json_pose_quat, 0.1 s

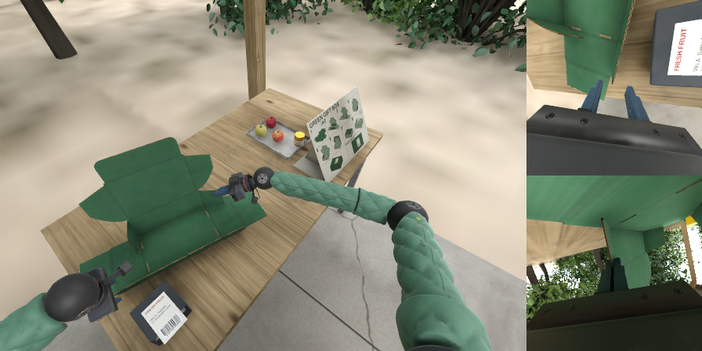R 845 -226 80, 47 81 -35, -85 53 8, 2. L 656 184 131, 36 -2 -93, -93 5 -36, 40. Base. Camera 244 -53 843, 56 -37 -74, -56 -83 -1
{"right": {"position": [0.845, -0.226, 0.080], "rotation": [0.482, -0.377, 0.729, 0.307], "gripper": 0.002}, "left": {"position": [0.656, 0.184, 0.131], "rotation": [0.128, -0.676, 0.714, -0.133], "gripper": 0.040}, "base": [0.000, 0.000, 0.000]}

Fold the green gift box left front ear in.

{"right": {"position": [0.845, -0.226, 0.079], "rotation": [0.483, -0.379, 0.729, 0.304], "gripper": 0.000}, "left": {"position": [0.657, 0.184, 0.129], "rotation": [0.130, -0.675, 0.713, -0.135]}}
